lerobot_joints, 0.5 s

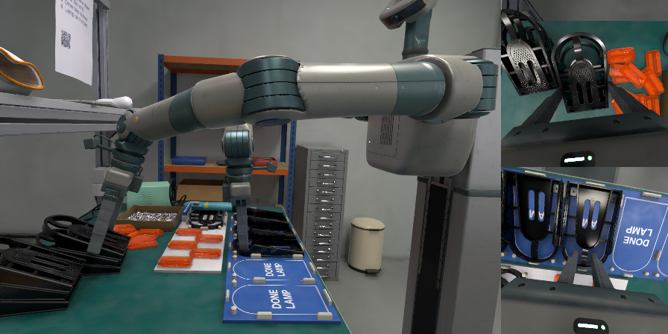R joints 97 -2 -121 91 -77 59 86, 514 99 23, -9 0 -100, -1 100 0, 31. L joints 86 21 -101 61 78 -66 55, 837 193 66, 30 5 -95, 18 -98 0, 111. Torso joints 653. Base. Camera 531 885 328, -4 -99 -13, -100 3 4
{"right_j1.pos": 96.8, "right_j2.pos": -2.4, "right_j3.pos": -120.5, "right_j4.pos": 90.9, "right_j5.pos": -77.3, "right_j6.pos": 59.5, "right_j7.pos": 86.1, "right_grip.pos": 24, "left_j1.pos": 86.5, "left_j2.pos": 21.1, "left_j3.pos": -101.1, "left_j4.pos": 61.1, "left_j5.pos": 77.9, "left_j6.pos": -66.4, "left_j7.pos": 55.3, "left_grip.pos": 87, "t1.pos": 652.6, "forward.pos": 0.0, "left.pos": 0.0, "turn_left.pos": 0.0}

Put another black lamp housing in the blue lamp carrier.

{"right_j1.pos": 100.4, "right_j2.pos": 9.9, "right_j3.pos": -113.0, "right_j4.pos": 97.9, "right_j5.pos": -72.6, "right_j6.pos": 57.1, "right_j7.pos": 81.6, "right_grip.pos": 24, "left_j1.pos": 87.9, "left_j2.pos": 21.9, "left_j3.pos": -100.8, "left_j4.pos": 63.6, "left_j5.pos": 78.1, "left_j6.pos": -68.0, "left_j7.pos": 56.5, "left_grip.pos": 78, "t1.pos": 652.6, "forward.pos": -0.1, "left.pos": 0.0, "turn_left.pos": 0.0}
